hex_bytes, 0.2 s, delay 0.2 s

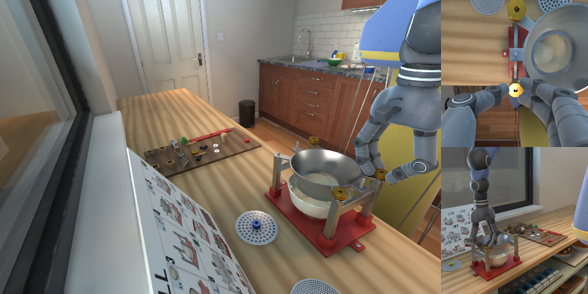R 326 280 361, 0 100 0, -38 0 92, 15, tips 0 -20 176, 15 18 178, -15 17 177. Base. Camera 455, -3 49 87, 100 6 0

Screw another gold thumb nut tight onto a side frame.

80D8018058027E6CACFF1800800800800800800800800800800800800
